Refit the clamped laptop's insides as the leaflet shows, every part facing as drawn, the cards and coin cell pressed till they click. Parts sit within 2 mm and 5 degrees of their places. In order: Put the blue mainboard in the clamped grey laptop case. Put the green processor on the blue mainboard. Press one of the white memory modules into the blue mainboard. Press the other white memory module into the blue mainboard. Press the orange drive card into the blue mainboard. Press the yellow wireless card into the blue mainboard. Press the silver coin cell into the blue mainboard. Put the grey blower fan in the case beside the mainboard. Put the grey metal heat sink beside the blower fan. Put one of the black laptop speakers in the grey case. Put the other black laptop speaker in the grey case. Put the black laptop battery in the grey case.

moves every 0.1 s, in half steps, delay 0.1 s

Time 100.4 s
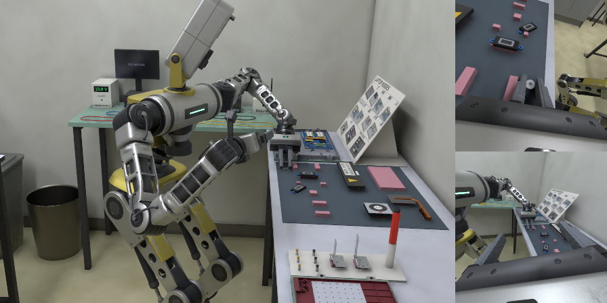C519 R516602577538508592587464467110e447649542 L550651650496560420400500505018e519592752

hold
L500500500500500500497
L500496500
L500492500
L500482500
L500474500
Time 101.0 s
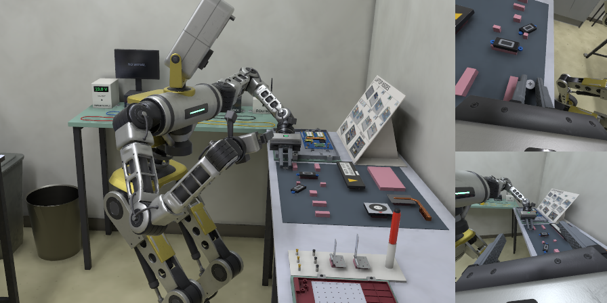C519 R516602577538508592587464467110e447649542 L550650650496560420400500506018e518592752

L500472500
L498474499
L500484500
hold
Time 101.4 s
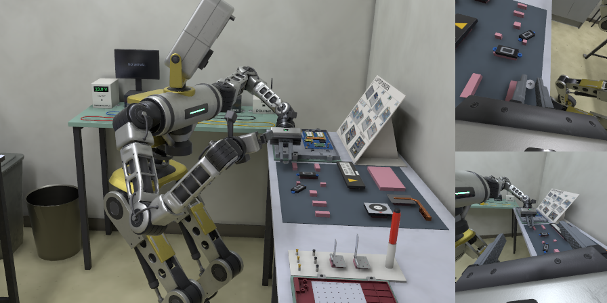C519 R516602577538508592587464467110e447649542 L550644650496560420400500505018e516591752

hold
L500500500
L501498503
L511494517500496500500
L525490535500492500500
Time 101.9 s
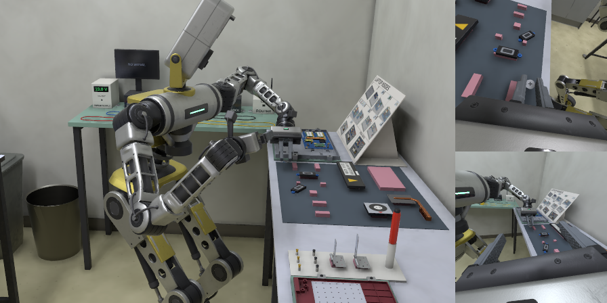C519 R516602577538508592587464467110e447649542 L551644651496560420400500505018e516591753

L539492561500488500500e454506513
L550496580500484500500e446510513
L555498591500482500500
L558500595500482500500
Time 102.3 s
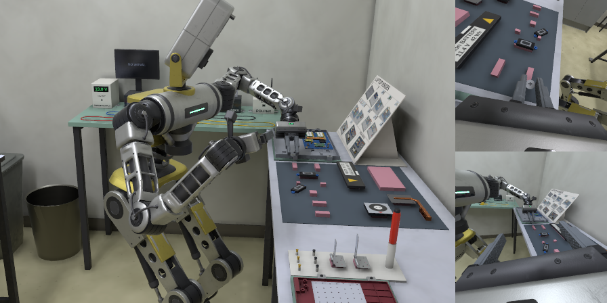C519 R516602577538508592587464467110e447649542 L560642665504560420400500495018e507592755

L559498596500482500500
L559498596502482501500
L560498594502480501500e486512503
L560498594500480500500e494514501
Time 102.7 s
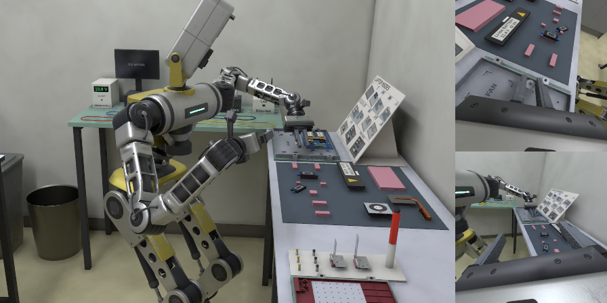C519 R516602577538508592587464467110e447649542 L573642685515560422402500482018e500592756

L559498596500480500500
L558498595500482500500
L558498590501482498500
L556498586503482499500
